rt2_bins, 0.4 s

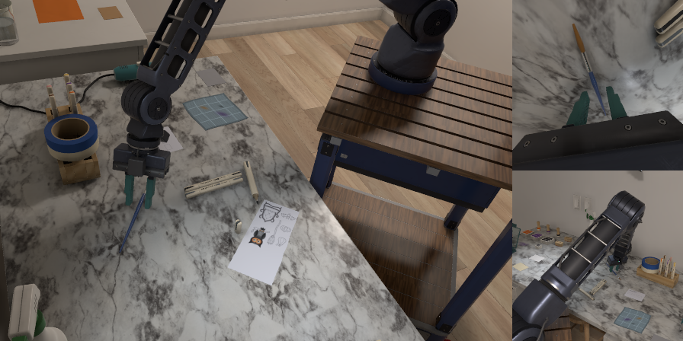R 614 657 776, -8 37 -92, -98 -21 0, 32. Camera 211 1262 1565, 17 -71 -69, -93 -34 11

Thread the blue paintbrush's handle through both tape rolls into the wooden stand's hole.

0 128 126 128 127 128 128 181
